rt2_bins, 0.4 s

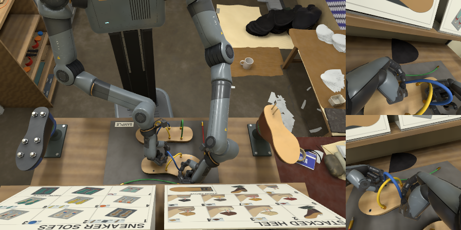R 546 68 52, 21 62 -76, 76 -59 -27, 0, tips 16 35 108, 24 50 107, 6 44 70, -13 41 62. L 616 108 55, -42 -67 -61, -90 26 34, 0, tips 17 -37 108, 24 -50 109, 6 -45 64, -14 -43 56. Base. Camera 866 6 998, -47 12 -87, 19 98 3

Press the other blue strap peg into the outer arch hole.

0 127 126 125 128 128 128 254 128 128 128 128 128 128 128 128 128 128 128 128 128 128 128 128 128 128 255 128 128 128 128 128 128 128 128 128 128 128 128 128 128 128
